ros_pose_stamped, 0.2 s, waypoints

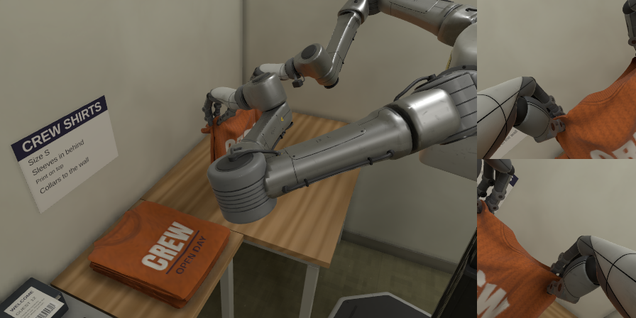R 656 12 356, 39 0 -92, 90 22 38, 7, tips 16 38 135, 26 61 137, 5 60 137, -12 55 131. L 656 216 357, 40 0 -92, -92 0 -40, 0, tips 17 -43 134, 26 -59 137, 7 -59 137, -11 -51 131. Base. Camera 34 914 854, 51 -65 -56, -79 -61 0
right_pose: {position: {x: 0.6560, y: 0.0125, z: 0.3565}, orientation: {x: 0.612, y: 0.766, z: 0.124, w: 0.155}}
right_gripper: {position: 0.0068}
right_thumb: {thumb_x: 0.0163, thumb_y: 0.0376, thumb_z: 0.1349}
right_index: {index_x: 0.0257, index_y: 0.0607, index_z: 0.1366}
right_middle: {middle_x: 0.0047, middle_y: 0.0604, middle_z: 0.1370}
right_ring: {ring_x: -0.0115, ring_y: 0.0548, ring_z: 0.1307}
left_pose: {position: {x: 0.6564, y: 0.2156, z: 0.3569}, orientation: {x: -0.693, y: 0.691, z: -0.144, w: 0.144}}
left_gripper: {position: 0.0000}
left_thumb: {thumb_x: 0.0173, thumb_y: -0.0429, thumb_z: 0.1338}
left_index: {index_x: 0.0263, index_y: -0.0588, index_z: 0.1370}
left_middle: {middle_x: 0.0070, middle_y: -0.0594, middle_z: 0.1369}
left_ring: {ring_x: -0.0113, ring_y: -0.0512, ring_z: 0.1309}
base: {forward: 0.0000, left: 0.0000, turn_left: 0.000}

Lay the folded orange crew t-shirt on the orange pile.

right_pose: {position: {x: 0.6546, y: 0.0127, z: 0.3575}, orientation: {x: 0.610, y: 0.767, z: 0.125, w: 0.156}}
right_gripper: {position: 0.0000}
right_thumb: {thumb_x: 0.0231, thumb_y: 0.0833, thumb_z: 0.1101}
right_index: {index_x: 0.0201, index_y: 0.0334, index_z: 0.1234}
right_middle: {middle_x: 0.0054, middle_y: 0.0430, middle_z: 0.1278}
right_ring: {ring_x: -0.0113, ring_y: 0.0501, ring_z: 0.1285}
left_pose: {position: {x: 0.6551, y: 0.2160, z: 0.3578}, orientation: {x: -0.693, y: 0.691, z: -0.144, w: 0.145}}
left_thumb: {thumb_x: 0.0231, thumb_y: -0.0836, thumb_z: 0.1108}
left_index: {index_x: 0.0185, index_y: -0.0299, index_z: 0.1229}
left_middle: {middle_x: 0.0055, middle_y: -0.0438, middle_z: 0.1284}
left_ring: {ring_x: -0.0113, ring_y: -0.0518, ring_z: 0.1312}
base: {forward: -0.0294, left: 0.0422, turn_left: 0.036}
